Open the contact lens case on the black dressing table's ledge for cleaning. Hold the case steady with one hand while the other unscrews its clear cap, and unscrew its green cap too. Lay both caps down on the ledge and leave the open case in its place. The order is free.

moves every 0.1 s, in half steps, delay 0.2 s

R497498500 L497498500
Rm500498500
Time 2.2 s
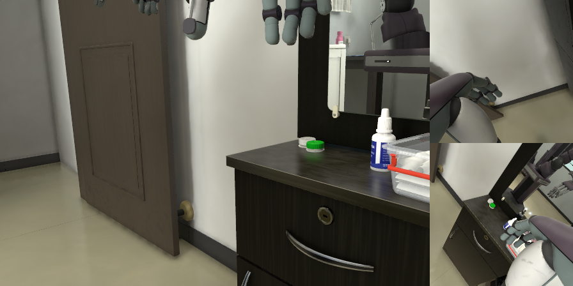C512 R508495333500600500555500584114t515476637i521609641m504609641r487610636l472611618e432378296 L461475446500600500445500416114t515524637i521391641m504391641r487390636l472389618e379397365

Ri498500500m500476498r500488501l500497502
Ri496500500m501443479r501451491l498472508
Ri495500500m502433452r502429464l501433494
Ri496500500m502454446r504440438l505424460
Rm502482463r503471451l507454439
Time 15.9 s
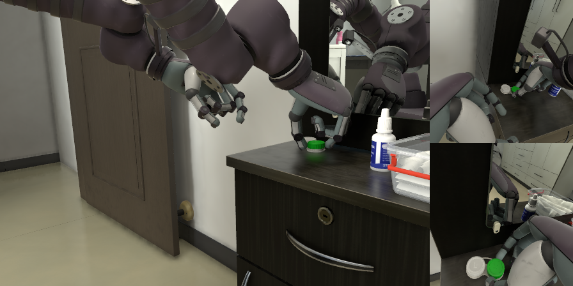C512 R544538418503590544600498497015t515520640i515563641m506535580r492532570l478532562e456449334 L506527419541570441418500443020t515484640i515432640m507465580r491468570l478468563e379465404

Rt500511498i501489497l500500497
Rt500506499i500494498m500500496r500500496l500500497
Rt501505499m500500496r500500496l500501497
Rm500500496l500501497
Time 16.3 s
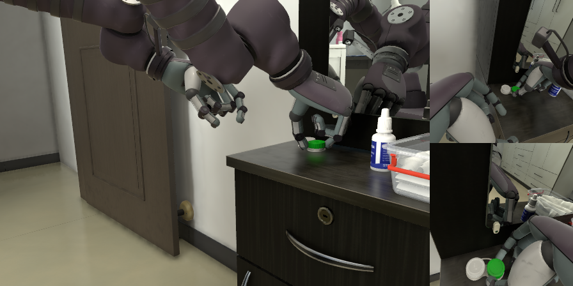C512 R544538418503590544600498497012t515521639i515562640m506535576r492532567l478532560e456449334 L506527419541570441418500443020t515484640i515432640m507465580r491468570l478468563e379465404

Rm500500496r500501497l500501497
Rt501506499i501495499m501500496r500501497l500501497
hold
R493498496499496499500m500501497r499501497l500501498 L501498499
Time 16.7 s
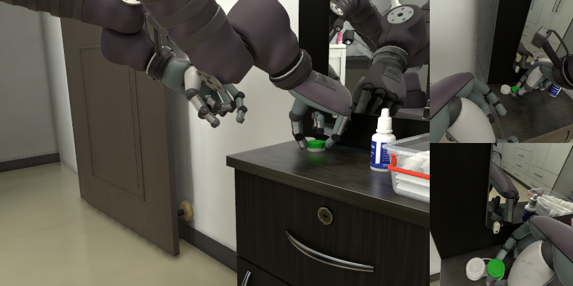C512 R544538418503590544600498497013t515521639i515562640m506535572r492533563l478533556e456449334 L506527419541570441418500443020t515484640i515432640m507465580r491468570l478468563e379465404

R487496491499488499500t501507499i501493498l499501498 L506500497
R478496483499480499500 L510504495
R472496474500472500500m500501499r500502499 L515506492
R466496472500466500500 L520506493
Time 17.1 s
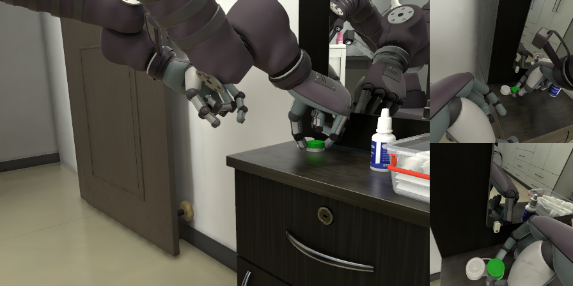C512 R544538418503590544600498499013t515521639i515562640m507536568r491534559l478534553e456448333 L506527419541569441418500443020t515484640i515432640m507465580r491468570l478468563e380466403

R465496471500462500500 L521506492
R468498473500460500500 L522508490
R470498473500460500500e509500460 L522508490
R473498476501462501500e510502466 L522508490
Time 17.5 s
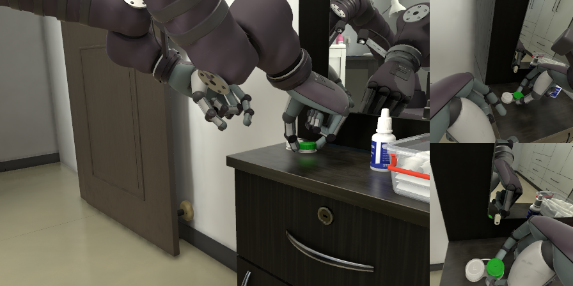C512 R539538414496590543599497515013t516522639i515562640m507537567r491536558l477535553e455446327 L509528418541570441418500443020t515484640i515432640m507465580r491468570l478468563e382469402

R475500477501462501500e509504476 L522508493
R478502480501462501500t500508499i500492498 L522508493
R479500484501462499500t500506499i500493498 L522508493
R482498484501462499500 L521508492
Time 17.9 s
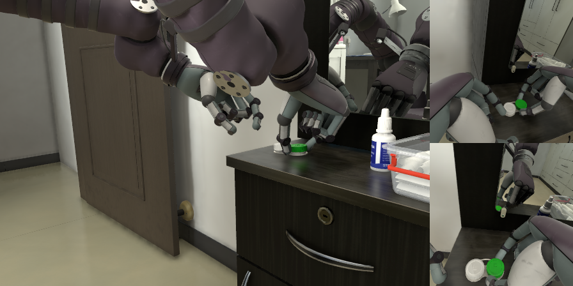C512 R534538410486590541593497536013t516522639i515562640m507537567r491536558l477535553e456446321 L513530417541570441418500443020t515484640i515432640m507465580r491468570l478468563e386473400

R485498487500464500500 L519508491
R487500488500468500500 L518506492
R488500492500474500500 L515504495
R490500493500480500500 L511502497
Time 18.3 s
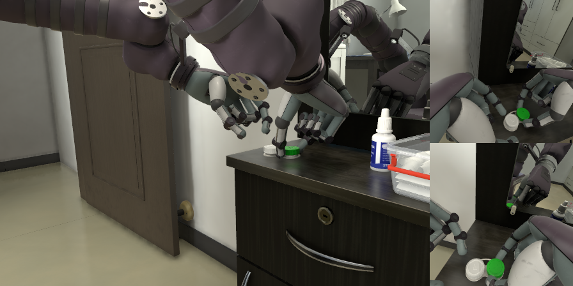C512 R531538407478590538582497557013t515521639i515562640m507537567r491536558l477535553e458447320 L517532415541570441418500443020t515484640i515432640m507465580r491468570l478468563e390479398

hold
hold
hold
Rt500508499i501491498
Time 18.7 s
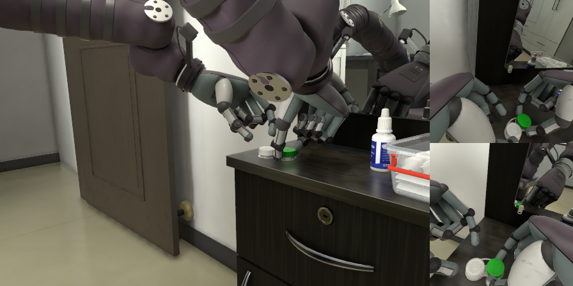C512 R530539406474590535576497565013t516522639i515562640m507537567r491536558l477535553e458448320 L519532415541570441418500443020t515484640i515432640m507465580r491468570l478468563e391482397

Rm500501499l500501500
Rt500509498i501490497r500500499 L497498497
Rt500511498i502488496l500501499 L500502494500502500500
Rt500513497i502487495 L504504490500504500500
Rt500514497i502485495 L506510484500506500500
Rt500515496i501485494 L510514483500506500500
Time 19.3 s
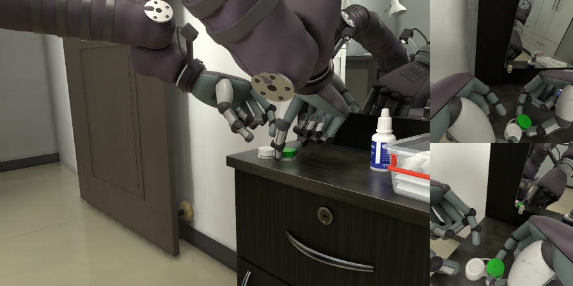C512 R530539406473590535576497565013t516522639i515561641m507538566r491536558l477536552e458448320 L519533415541570441418500443020t515484640i515432640m507465580r491468570l478468563e392483397

L508520483500506500500
L506520487500506500500
L502520491
L501516496
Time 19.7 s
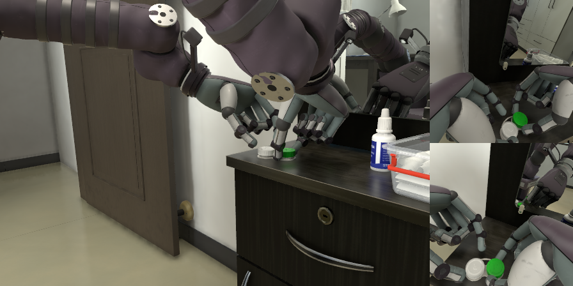C512 R530539406473590535576497565013t516522639i514561640m507538566r491536557l477536552e458448320 L521535412539570440416500446020t515484640i515432640m507465580r491468570l478468563e393487396

hold
hold
hold
L496498499t500494500i500504500
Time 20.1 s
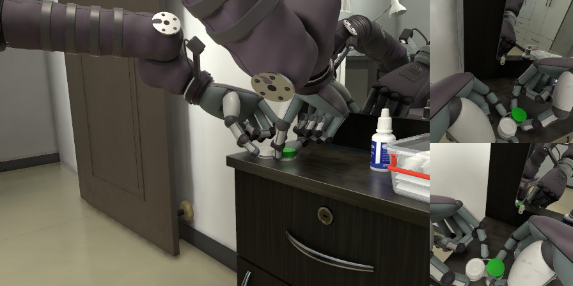C512 R530539406473590535576497565013t516522639i514561640m507538566r491536557l477536552e458448320 L522538411538570439415500447020t515484640i515432640m507465580r491468570l478468563e395491395

hold
Li500505500
Lt500498499i500502499
Rt499510498i502490497m500500499 Lt500494499i500506498m500500498r500500498l500500498
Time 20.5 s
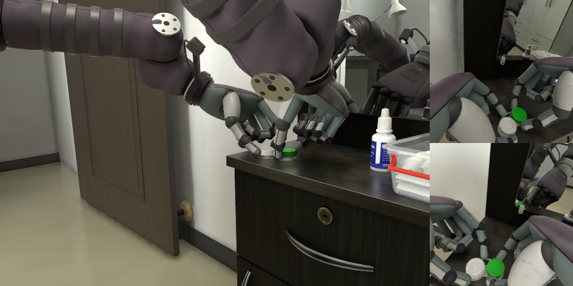C512 R530539406473590535576497565013t516522639i514561640m507538566r491536557l477536552e458448320 L522538411538570439415500447016t515480640i515434641m507465580r491468570l478468563e394490396

Rt499506499i502494498 Lm500500496r500500496l500500497
Ll500500497
Rt499507499i501493498m500500501l500500501 Lt500494499i501506499m500500496r500499497l500499497
Rt499508498i501490497 Lt501493499i501505499m500500497r500499497
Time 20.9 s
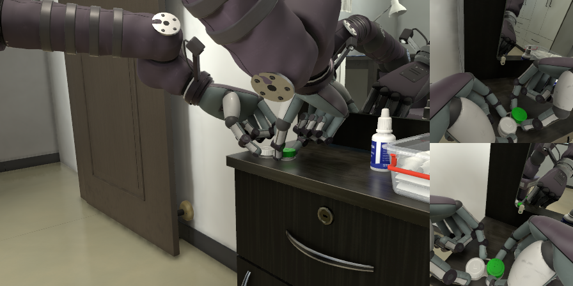C512 R530539406473590535576497565013t516522639i515562640m507538565r491536557l477536552e458448320 L522538411538570439415500447013t515479640i515438639m507465577r491468567l478468560e394490396

Rt499510498i501489497 Lt501491499i501506499m500500496r500499497l500499497
Rt499512498i501487496 Lt501490498i501508498m500500496r500499497l500499497
Rt499513497i501486495m500500499l500500499 Lt501489498i501509498m500500496r500499497
Rt500515497i502484495 Lt501488497i501510497m500500496r500499497l500499497
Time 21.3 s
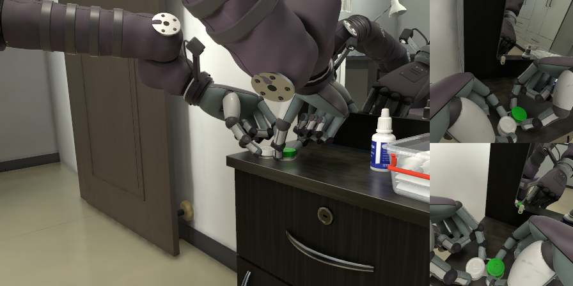C512 R530539406473590535576497565013t516522639i515562640m507538566r491536557l477536553e458448320 L522538411538570439415500447012t515478640i516438640m507465572r491466563l478467556e394490396

Lt501488497i501511497m500499497r500499497
Lt501487497m500499497r500499497l499499498
Lm500499498l499499498
Li501511496m500498498r500499498
